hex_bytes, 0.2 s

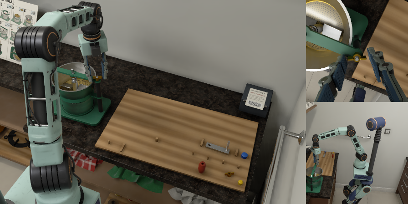R -197 971 1113, 1 100 -1, 94 -1 33, 44. Base. Camera 2013, 2 71 71, 100 -2 0

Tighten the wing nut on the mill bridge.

8037F98047F180C2A5ADB800800800
